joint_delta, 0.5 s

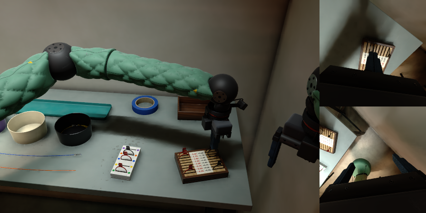R joints 141 65 -125 103 -68 98 -146, 690 -482 256, 0 0 -100, 0 -100 0, 110. L joints 103 4 -99 73 -76 86 -151, 832 -210 78, 0 0 -100, -62 -78 0, 0. Torso joints 502. Camera 206 -521 700, 62 54 -57, 65 -76 0

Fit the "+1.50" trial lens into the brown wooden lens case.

L494500497501495494501501
